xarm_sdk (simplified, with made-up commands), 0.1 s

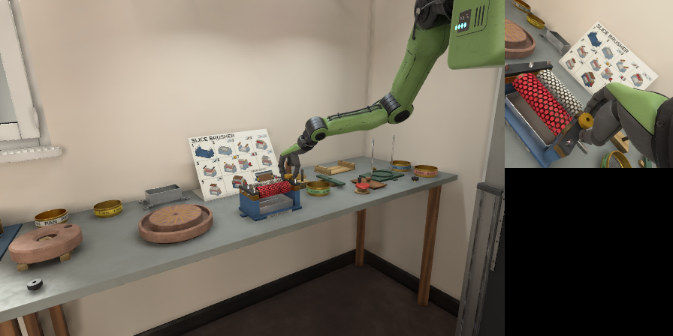R 415 -477 126, 2 -9 -100, 64 -77 8, 31, tips 15 24 124, 24 70 126, 6 70 126, -10 40 66. Base. Camera 627 599 438, -6 -97 -25, -100 8 -5
arm.set_servo_cartesian([414.8, -476.6, 125.5, 175.3, 2.2, 39.4])
arm.set_gripper_position(277)
arm.move_thumb(14.6, 24.1, 123.8)
arm.move_index(23.7, 70.4, 125.6)
arm.move_middle(6.3, 70.2, 125.6)
arm.move_ring(-9.8, 39.9, 65.7)
base.move(0.0, 0.0, 0.0)

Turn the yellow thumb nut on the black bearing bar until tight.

arm.set_servo_cartesian([414.0, -477.0, 125.5, 175.4, 2.1, 39.3])
arm.set_gripper_position(230)
arm.move_thumb(14.6, 27.1, 124.8)
arm.move_index(23.7, 65.4, 125.6)
arm.move_middle(6.3, 65.2, 125.6)
arm.move_ring(-9.8, 40.0, 64.9)
